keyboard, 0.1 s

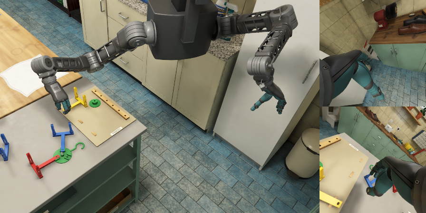R -384 1025 952, -6 100 -4, 70 1 -71, 40, tips 15 19 124, 24 75 126, 6 74 125, -10 40 66. L 512 833 825, -7 99 -7, -100 -7 -2, 96, tips 15 12 123, 21 -106 124, 4 -106 125, -13 -107 122. Base. Camera 1149, 6 72 70, 100 -8 0

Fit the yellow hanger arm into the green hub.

R> d3 r1 w21 i1 l1
